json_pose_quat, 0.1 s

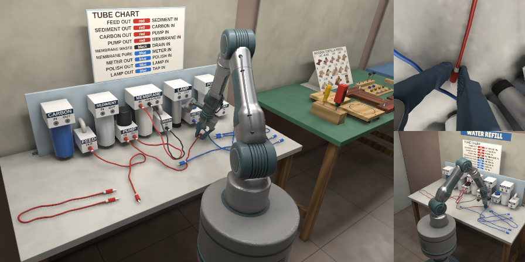R 595 -52 14, 34 12 -93, 67 66 33, 16. Base. Camera -648 506 796, 80 -35 -49, -37 -93 6
{"arm": {"position": [0.595, -0.052, 0.014], "rotation": [0.136, 0.390, 0.902, 0.124], "gripper": 0.016}, "base": [0.000, 0.000, 0.000]}

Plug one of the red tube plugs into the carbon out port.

{"arm": {"position": [0.597, -0.053, 0.010], "rotation": [0.139, 0.390, 0.902, 0.126], "gripper": 0.017}}
